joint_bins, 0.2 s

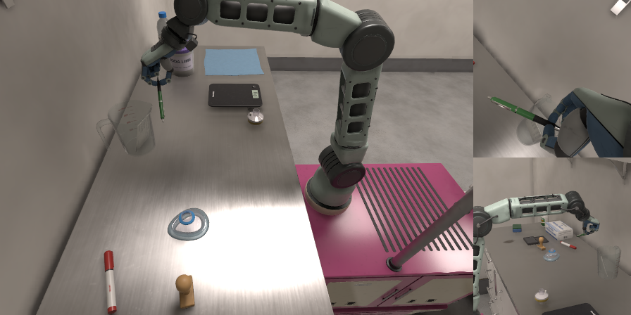R joints -7 7 -15 82 20 54 -24, 875 -76 239, 5 6 -100, 98 20 6, 0, tips 15 29 90, 16 45 92, 5 38 54, -9 35 48, -18 35 44. Camera 695 560 619, -5 -69 -72, -100 4 3

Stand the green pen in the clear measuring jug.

129 134 130 118 125 128 104 0 128 128 128 128 128 128 128 128 128 128 128 128 128 128 128
